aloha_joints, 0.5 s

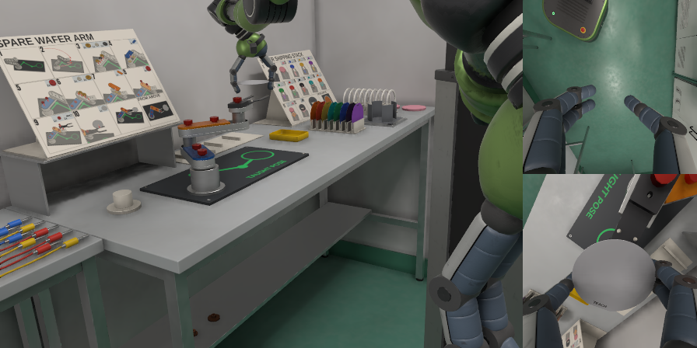R joints 84 41 55 -40 -101 -85, 71 -831 217, 0 0 -100, 100 -9 0, 83, tips 0 -49 145, 12 52 146, -12 51 146. L joints 40 -14 131 -38 -100 -121, 259 457 232, 0 0 -100, -37 93 0, 40, tips 0 29 145, 12 -28 146, -12 -28 147. Torso joints 816. Base. Camera 428 594 403, -23 -92 -30, -96 26 -6
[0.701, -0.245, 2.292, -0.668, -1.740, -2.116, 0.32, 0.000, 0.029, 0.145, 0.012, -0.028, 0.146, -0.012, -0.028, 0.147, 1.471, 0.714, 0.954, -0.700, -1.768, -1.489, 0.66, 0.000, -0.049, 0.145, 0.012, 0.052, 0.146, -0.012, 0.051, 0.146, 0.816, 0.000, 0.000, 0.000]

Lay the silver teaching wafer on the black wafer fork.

[0.700, -0.245, 2.292, -0.668, -1.740, -2.116, 0.32, 0.000, 0.030, 0.145, 0.012, -0.028, 0.146, -0.012, -0.028, 0.147, 1.472, 0.721, 0.924, -0.698, -1.755, -1.466, 0.54, 0.000, -0.045, 0.145, 0.012, 0.049, 0.147, -0.012, 0.049, 0.146, 0.816, 0.000, 0.000, 0.000]
